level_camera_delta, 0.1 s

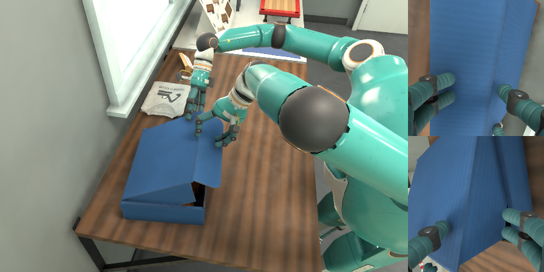R -31 657 725, -20 74 -64, 22 67 71, 60, tips 0 -39 145, 12 38 147, -12 38 147. L 21 613 590, -47 88 0, -88 -47 0, 48, tips 0 33 146, 12 -32 147, -12 -32 147. Base. Camera 825, 1 72 70, 100 -1 0

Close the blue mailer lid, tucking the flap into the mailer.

R500500500500500500499t500501500i500500500m500500500 L499503500500500500501t500500500i500501500m500499500 B500500500
